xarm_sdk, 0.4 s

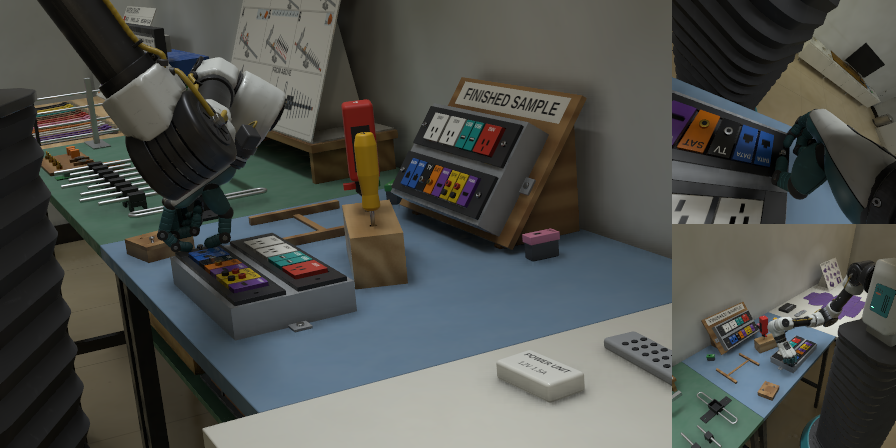R 298 -270 42, 0 0 -100, -26 97 0, 7, tips 17 30 107, 18 61 108, 6 43 72, -10 40 64, -21 39 58. Base. Camera -1176 -692 455, 96 15 -25, 12 -99 -10
arm.set_servo_cartesian([297.5, -270.1, 41.9, -180.0, 0.0, -165.1])
arm.set_gripper_position(60)
arm.move_thumb(17.2, 30.2, 106.7)
arm.move_index(18.0, 60.8, 107.6)
arm.move_middle(6.0, 43.2, 71.7)
arm.move_ring(-10.0, 40.1, 63.9)
arm.move_little(-21.1, 39.1, 57.8)
base.move(0.0, 0.0, 0.0)

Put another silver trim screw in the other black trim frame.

arm.set_servo_cartesian([302.2, -267.9, 55.3, -180.1, 0.0, -165.6])
arm.set_gripper_position(48)
arm.move_thumb(17.2, 31.4, 106.7)
arm.move_index(17.6, 61.5, 107.6)
arm.move_middle(6.1, 43.1, 73.6)
arm.move_ring(-10.0, 40.0, 65.1)
arm.move_little(-21.1, 39.1, 58.8)
